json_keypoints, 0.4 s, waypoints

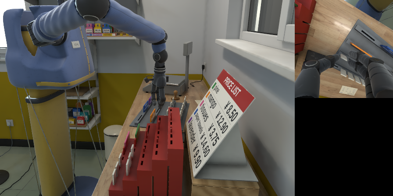R 696 -170 151, -4 6 -100, -50 86 7, 25, tips 0 -24 176, 15 23 178, -15 24 178. Base. Camera 950 -1421 586, -23 92 -30, 97 24 -1
{"arm": {"points": [700.7, -177.1, 271.1, 707.4, -189.4, 149.8, 684.6, -150.3, 153.1], "thumb": [0.0, -24.3, 176.1], "index": [15.2, 23.4, 177.9], "middle": [-15.2, 23.6, 178.0]}, "base": [0.0, 0.0, 0.000]}

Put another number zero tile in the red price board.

{"arm": {"points": [713.8, -114.5, 264.1, 725.6, -123.1, 142.8, 687.8, -97.5, 145.9], "thumb": [0.0, -24.9, 176.1], "index": [15.2, 23.6, 177.9], "middle": [-15.2, 23.8, 178.0]}, "base": [-0.1, -0.1, 0.000]}
